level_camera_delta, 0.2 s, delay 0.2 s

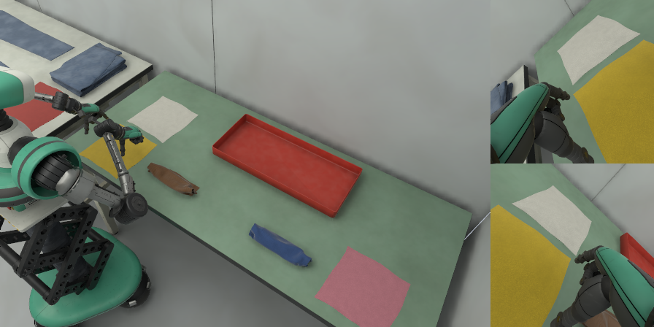R -461 1184 1120, 1 100 0, 55 0 84, 72, tips 15 -12 123, 15 106 124, 7 43 74, -10 41 67, -22 39 60. L -648 1186 1246, 1 100 -1, -61 -1 -79, 72, tips 15 12 123, 16 -105 124, 7 -44 75, -10 -40 66, -22 -39 60. Base. Camera 1274, 2 76 65, 100 -3 0

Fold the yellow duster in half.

R502500498500500500499t500500500i500499500m500500501r500500500l500500501 L502499498500500500499t500500500i500500500m500501500r500500500l501500500 B500500500
